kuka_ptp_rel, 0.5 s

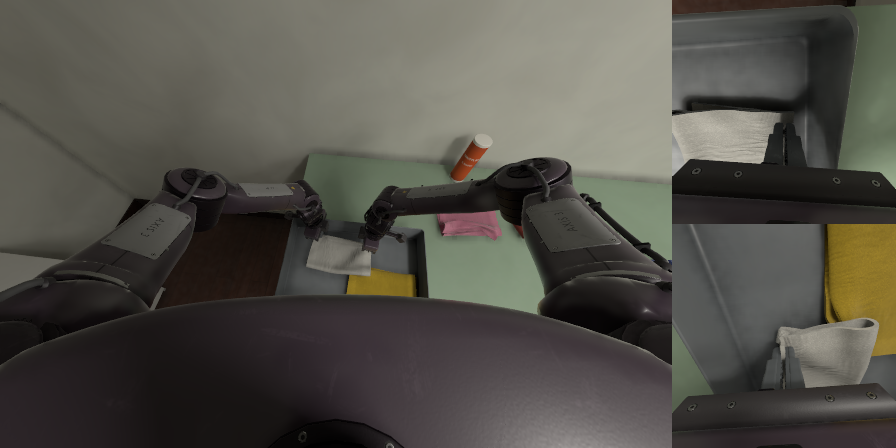R joints 70 22 -122 76 -43 -9 69, 440 -115 65, 2 7 -100, -97 24 0, 3. L joints 65 8 -121 54 -41 -2 36, 500 63 40, 6 -10 -99, 96 -27 9, 2. Torso joints 931. Base. Head 0 62. Camera 122 -1 842, 47 0 -89, 0 -100 0

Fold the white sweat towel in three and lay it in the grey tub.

R: PTP_REL {A1 -0.40, A2 -0.38, A3 -0.04, A4 -0.97, A5 0.26, A6 0.29, A7 -0.35}
R: GRIP(0.1)
L: PTP_REL {A1 -0.45, A2 -0.69, A3 -0.03, A4 -1.24, A5 -0.32, A6 0.15, A7 0.15}
L: GRIP(0.0)
